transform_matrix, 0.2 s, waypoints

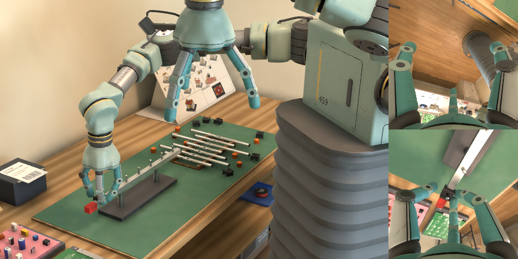R 574 -278 97, 0 0 -100, -58 82 0, 27, tips 0 -43 147, 8 6 148, -9 6 148. L 525 228 535, 0 0 -100, 0 -100 0, 142, tips 0 82 147, 71 -41 147, -71 -41 147. Base. Camera 911 1122 906, -35 -85 -40, -92 38 1
right matrix: -0.818 -0.576 -0.003 0.574 -0.576 0.818 0.000 -0.278 0.002 0.002 -1.000 0.097; gripper: 0.027; thumb: 0.000 -0.043 0.147; index: 0.008 0.006 0.148; middle: -0.009 0.006 0.148
left matrix: 1.000 0.000 -0.002 0.525 0.000 -1.000 0.000 0.228 -0.002 0.000 -1.000 0.535; gripper: 0.142; thumb: 0.000 0.082 0.147; index: 0.071 -0.041 0.147; middle: -0.071 -0.041 0.147
base: 0.000 0.000 0.000

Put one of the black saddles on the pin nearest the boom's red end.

right matrix: -0.818 -0.576 -0.002 0.567 -0.576 0.818 0.001 -0.282 0.001 0.001 -1.000 0.134; gripper: 0.031; index: 0.012 0.007 0.148; middle: -0.013 0.007 0.148
left matrix: 1.000 0.001 -0.001 0.525 0.001 -1.000 0.000 0.228 -0.001 0.000 -1.000 0.535
